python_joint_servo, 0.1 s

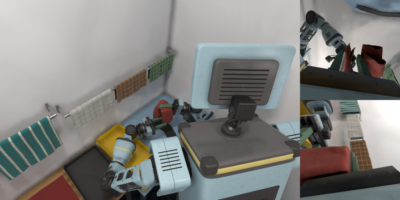R joints 47 0 -34 98 82 -46 31, 473 144 291, 16 98 9, -16 -6 98, 5. L joints 31 43 -26 103 134 -52 93, 441 137 189, 17 -98 5, 99 17 0, 40. Torso joints 464. Base. Camera -265 391 1099, 70 -17 -70, -21 -98 2
right.servo_j([0.828, 0.000, -0.601, 1.715, 1.427, -0.797, 0.536])
right.gripper.move(0.005)
left.servo_j([0.550, 0.744, -0.452, 1.802, 2.336, -0.910, 1.626])
left.gripper.move(0.040)
torso.move(0.464)
base.move(0.000, 0.000, 0.000)

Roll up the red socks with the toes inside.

right.servo_j([0.827, 0.000, -0.600, 1.715, 1.428, -0.797, 0.533])
left.servo_j([0.567, 0.723, -0.479, 1.812, 2.308, -0.878, 1.646])
